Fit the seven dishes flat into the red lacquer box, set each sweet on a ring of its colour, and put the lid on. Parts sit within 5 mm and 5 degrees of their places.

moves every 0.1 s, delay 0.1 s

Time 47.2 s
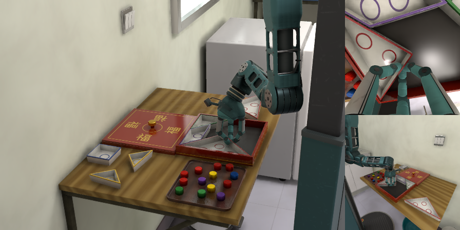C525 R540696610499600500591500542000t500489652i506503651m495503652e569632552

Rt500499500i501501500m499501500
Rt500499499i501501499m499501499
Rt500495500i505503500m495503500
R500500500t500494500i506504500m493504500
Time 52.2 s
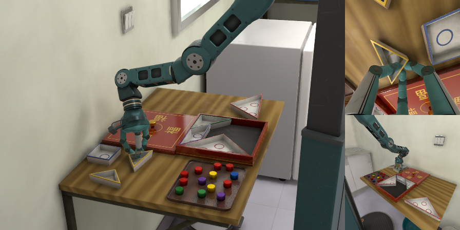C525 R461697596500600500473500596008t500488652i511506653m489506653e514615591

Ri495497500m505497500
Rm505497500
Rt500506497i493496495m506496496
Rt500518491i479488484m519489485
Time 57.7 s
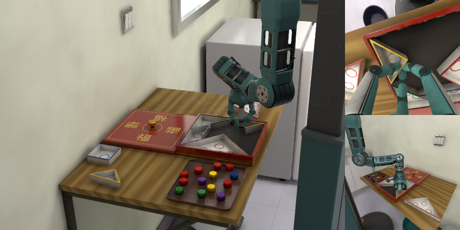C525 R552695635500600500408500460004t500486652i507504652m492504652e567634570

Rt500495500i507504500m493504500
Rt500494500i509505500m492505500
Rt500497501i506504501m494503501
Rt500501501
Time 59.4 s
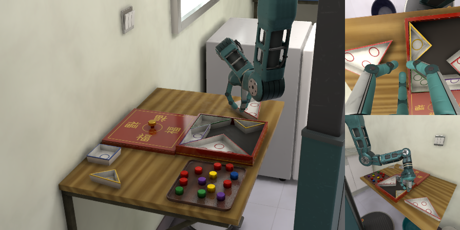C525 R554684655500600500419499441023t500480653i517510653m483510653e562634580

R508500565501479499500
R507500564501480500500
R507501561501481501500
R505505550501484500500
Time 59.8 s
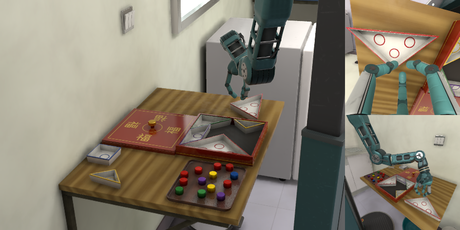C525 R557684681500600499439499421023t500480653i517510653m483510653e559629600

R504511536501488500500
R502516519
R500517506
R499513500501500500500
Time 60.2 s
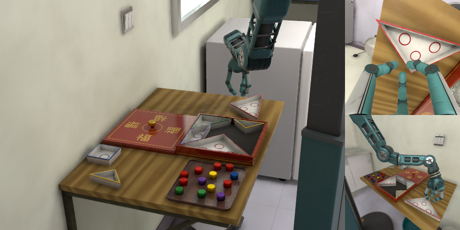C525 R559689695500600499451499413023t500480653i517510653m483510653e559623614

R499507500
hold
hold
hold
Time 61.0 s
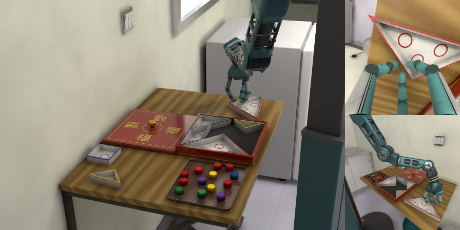C525 R559695694500600500452500412023t500480653i517510653m483510653e559623615

R500506500
hold
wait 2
Rt500506500i495497500m505497500
hold
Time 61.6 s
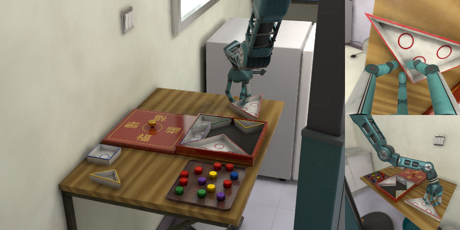C525 R559698694500600500452500412023t500480653i517510653m483510653e559622616

Rt500506500
Rt500506500i495497500m505497500
Rt500506500i495497500m505497500
Rt500506500i495497500m505497500
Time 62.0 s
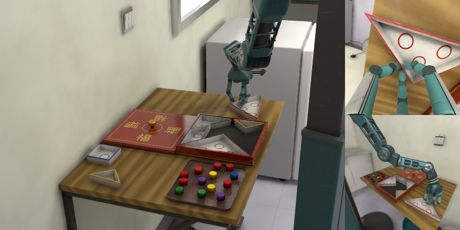C525 R559698694500600500452500412010t500487653i512507653m488507653e559622616

Rt500501499i500500499m505497499
Rt500503498i497498498m502499498
Rt500513493i483490489m515491490
Rt500523486i470483478m526485479
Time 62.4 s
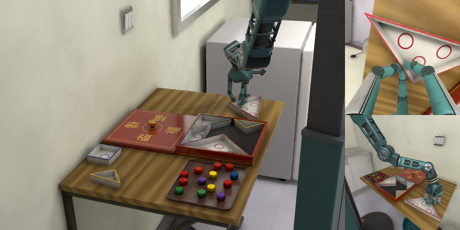C525 R559698694500600500452500412004t500491653i511506653m492505653e559622616

Rt500528481i463478467m533481470
hold
hold
Ri465479468m531483472
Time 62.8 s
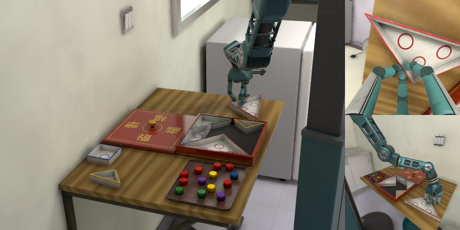C525 R559698694500600500452500412000t500494651i509505652m494503651e559622616

Rm531483472
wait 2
R500493500
R500483500
R499468500i464479467m531482470
R499456500t500526481i465480468m531482471
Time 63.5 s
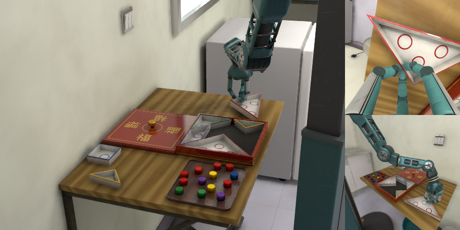C525 R559693694500600500452500412000t500494651i509505653m495503651e559623615

R499452496
R499457489i464479468
R496471475500501500500
R492484459500502500500
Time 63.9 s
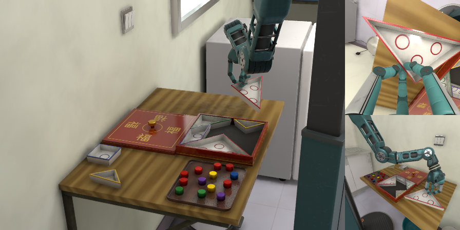C525 R558675692500600501452501413000t500494651i510506653m495503651e559625611

R490495444499503500500
R489498437499503500500
R488500433499503499500
R488500434499504499500
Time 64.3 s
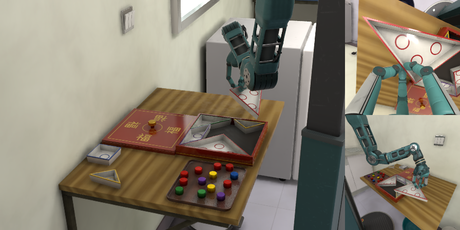C525 R554673669500600501448501414000t500494651i510506653m495503651e560632594

R489500434499504500500
R489500435499503500500
R489501436499503500500
R489503441499503500500
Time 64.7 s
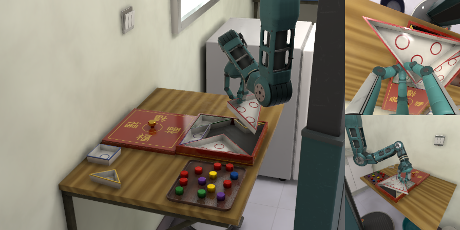C525 R550673642500600501444501417000t500494651i510506653m495503651e566634571

R492506456
R495509472499501500500
R498508487
R499505496
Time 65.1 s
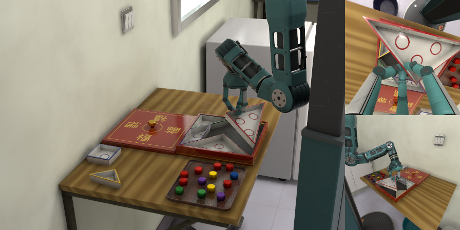C525 R547676625500600501442501418000t500494651i510506653m495503651e575633559

hold
R499500500499500500500
R500500500
R500500500
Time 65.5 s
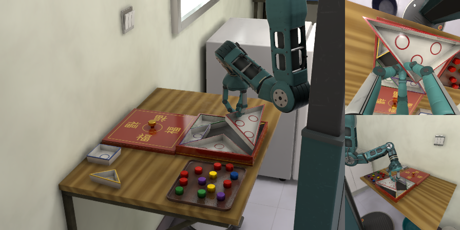C525 R547677625500600500442500418000t500494651i510506653m495503651e576633558

R500500500499501500500
R500500501499504499500
R500502501500507499500
R500509500500506500500
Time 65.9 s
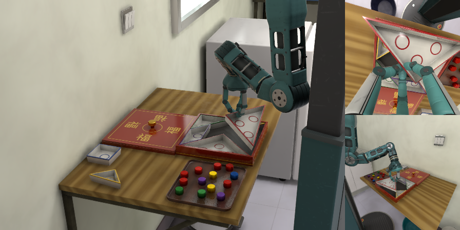C525 R547677625500600500439500421000t500494651i510506653m495503651e575633559

R500517500
R500525499
R500529500
R500532500
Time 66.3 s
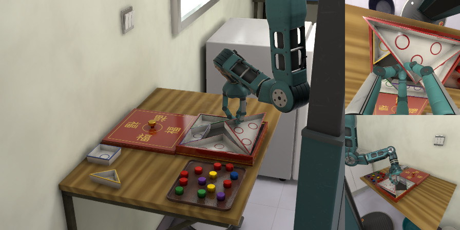C525 R547685625500600500436500423000t500494651i510506653m495503651e575633559

R500531500
R500521500
R501510499
hold
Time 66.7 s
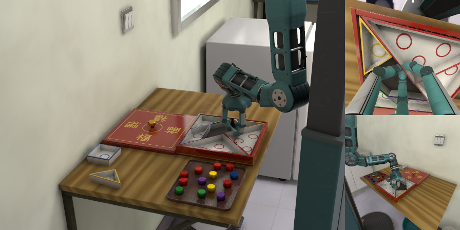C525 R547696625500600499436500423000t500494651i509505653m495503651e575633559

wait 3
Rt500523484i467481472m528484475
Rt500510492i481489486m514492488
Rt500495500i498499497m497502499
Rt500489501i505503499m490506501
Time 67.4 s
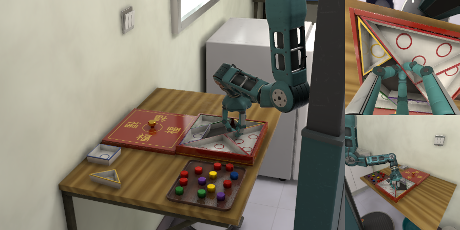C525 R547696625500600500436500423000t500493651i510506653m494503651e575633559

Rt500488502i506503500m491505502
R500500500t500490502i505503501m492505503
Rt500496501i503502501m497502501
Rt500501500i501500500
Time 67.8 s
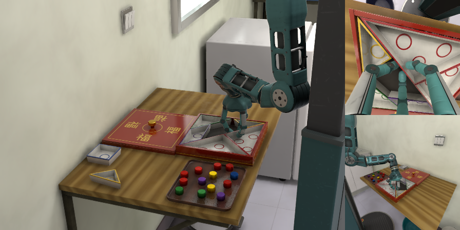C525 R547696625500600500436500423019t500481653i515509652m485509653e575633559

hold
hold
R500490500t500498500i502501500m498501500
R499480500
R495472498500497500500
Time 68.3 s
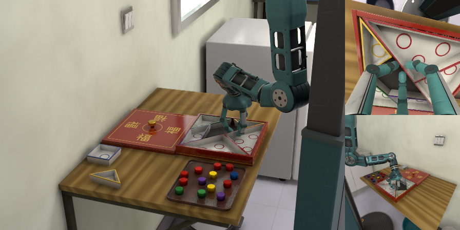C525 R547693625500600500436500423020t500481653i516509652m484509652e575633559

R488471494500493500500
R473480486500485500500
R458492479500478500500
R445499473500471500500
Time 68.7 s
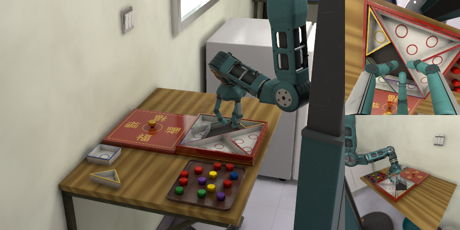C525 R539684621500600500448500415023t500480653i517510652m483510652e577633560

R439501470499468500500
R437501468499467500500
R437501468499467501500
R437501468499466501500
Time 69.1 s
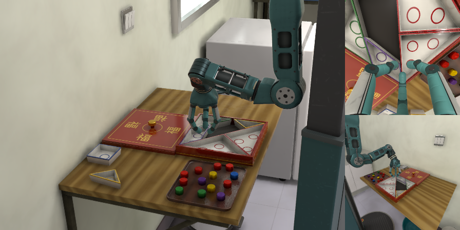C525 R515684609501600501490501401023t500480653i517510652m483510652e576634568

R437501468499466501500
R436500468499466501500
R436500468499466501500
R436500468499467501500
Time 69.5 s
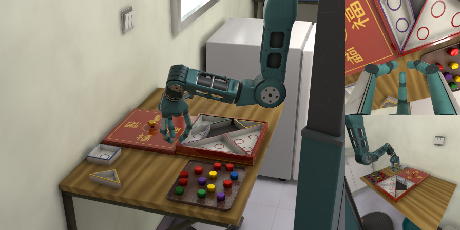C525 R489684595501600500537500407023t500480653i517510652m483510652e563634572

R436501468499467501500
R436500469500466501500
R437500469500466501500
R437500469499467501500
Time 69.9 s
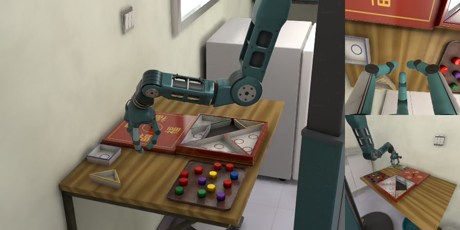C525 R464684582501600501576500434023t500480653i517510652m483510652e545632572

R439501470499468501500
R449504475499473501500
R462509482499480501500
R478516490499489501500
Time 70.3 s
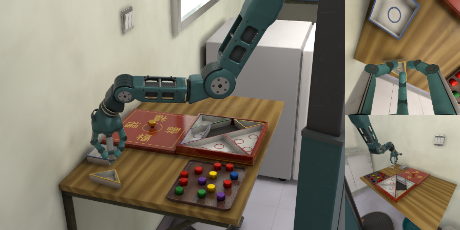C525 R442685570501600501595499470023t500480653i517510652m483510652e526625569

R491519497499495501500
R499515500
R500507501500500501500
hold
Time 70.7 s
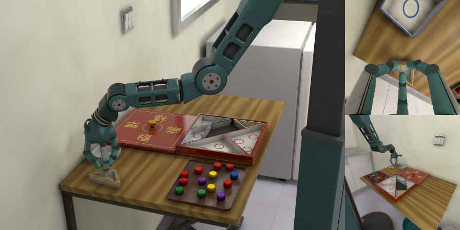C525 R438691568500600500597500477023t500480653i517510652m483510652e519621569

hold
hold
R499507501
R499512502
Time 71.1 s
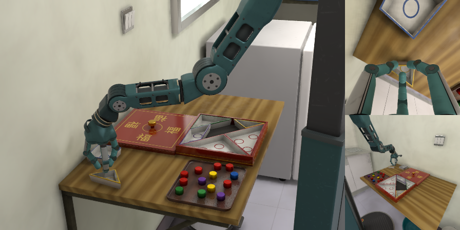C525 R438692568500600500597500477023t500480653i517510652m483510652e520621569

R499513501
R500511501
R500506500
R500502500
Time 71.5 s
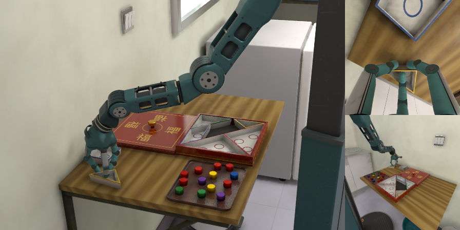C525 R437697569500600500597500477023t500480653i517510652m483510652e518620569

hold
hold
Rt500506500i496498500m504498500
hold
Rt500506500i496498500m504498500
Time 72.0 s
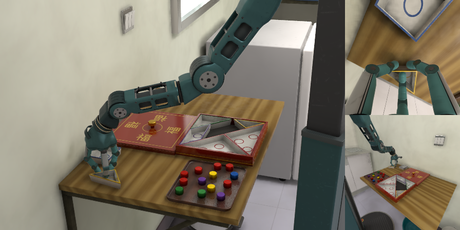C525 R437697569500600500597500477019t500483653i516509652m484509653e518620569

Rt500506500i496498500m505497500
Rt500506500i496498500
Rt500506500i496498500m505497500
Rt500506500i496497500m501500500
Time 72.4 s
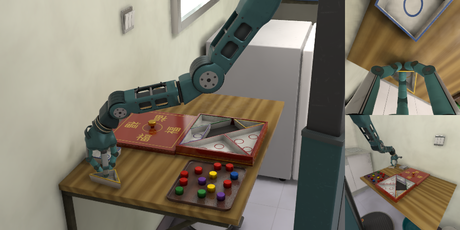C525 R437697569500600500597500477008t500490653i512507653m489507653e518620569

Rt500504499i496497500
Rt500501499i495497500
Ri495497500
Rt500508496i493496495m509495495
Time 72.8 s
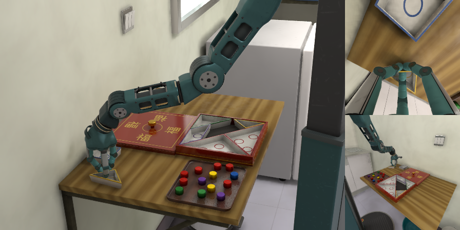C525 R437697569500600500597500477004t500492653i508505653m488507653e518620569

Rt500519489i480488484m523487484
Rt500528481i470483471m533481472
Rt500529479i468481469m535480469
Rm534480471
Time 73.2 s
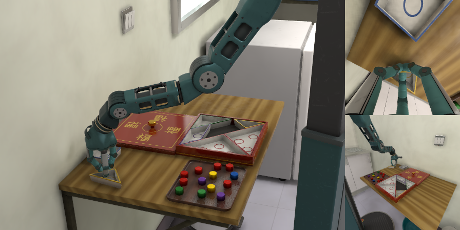C525 R437697569500600500597500477000t500494652i506503651m490506652e518620569

hold
Ri469482471
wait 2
R500491500
R500480500
R501467501500501500500
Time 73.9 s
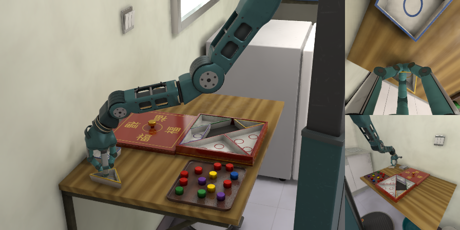C525 R437696569500600500597500477000t500495652i506503651m491505652e518620569

R505461503500502500500
R516468509500507500500
R529482518500512499500
R544493527500519499500
